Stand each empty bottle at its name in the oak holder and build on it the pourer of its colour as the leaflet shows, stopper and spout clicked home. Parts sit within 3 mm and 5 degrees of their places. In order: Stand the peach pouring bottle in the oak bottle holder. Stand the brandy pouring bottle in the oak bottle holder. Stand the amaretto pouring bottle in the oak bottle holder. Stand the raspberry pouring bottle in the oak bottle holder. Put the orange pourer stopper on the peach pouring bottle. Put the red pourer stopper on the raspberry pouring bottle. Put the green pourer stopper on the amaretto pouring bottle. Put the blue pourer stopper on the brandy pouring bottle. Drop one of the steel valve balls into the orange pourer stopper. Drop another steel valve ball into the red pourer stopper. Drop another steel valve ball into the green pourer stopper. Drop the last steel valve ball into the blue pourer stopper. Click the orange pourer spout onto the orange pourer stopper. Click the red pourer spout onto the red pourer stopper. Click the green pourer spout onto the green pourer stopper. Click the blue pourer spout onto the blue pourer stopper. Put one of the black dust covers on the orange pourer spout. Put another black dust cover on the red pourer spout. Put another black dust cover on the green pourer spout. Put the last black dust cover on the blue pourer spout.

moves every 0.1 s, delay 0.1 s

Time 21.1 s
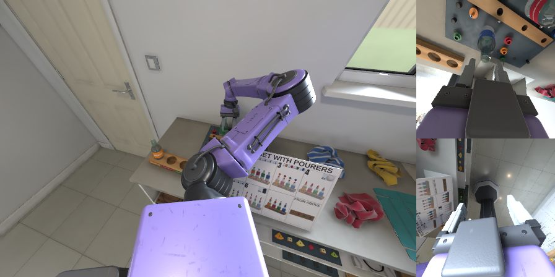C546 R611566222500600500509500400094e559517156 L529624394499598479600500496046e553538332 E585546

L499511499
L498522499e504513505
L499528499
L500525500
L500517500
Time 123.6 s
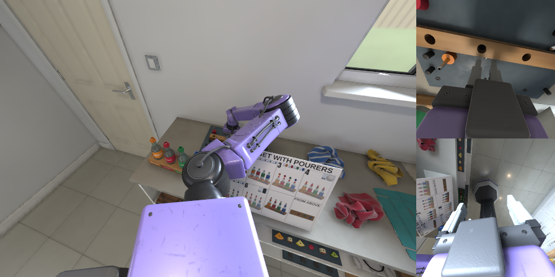C546 R611566222500600500509500400094e559517156 L536663404500600500595500470021e556558339 E585546

L499513499
L500514500
L500513500
L500509500
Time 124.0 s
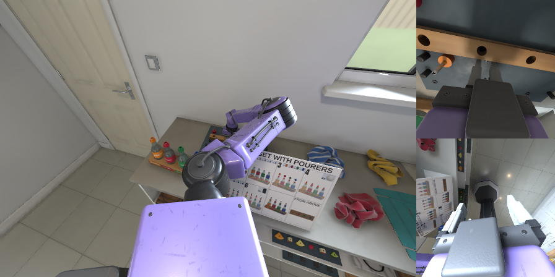C546 R611566222500600500509500400094e559517156 L536667404500600500595500470021e555560340 E585546

L500505499
hold
hold
L500500500
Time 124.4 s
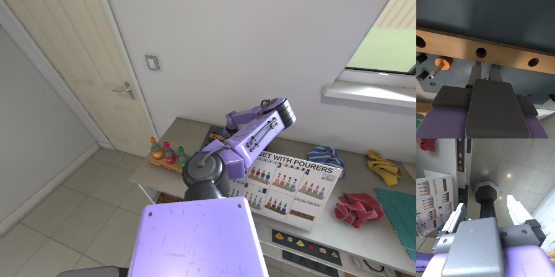C546 R611566222500600500509500400094e559517156 L536668404500600500595500470021e555561341 E585546

hold
hold
L500500500500500500479
hold
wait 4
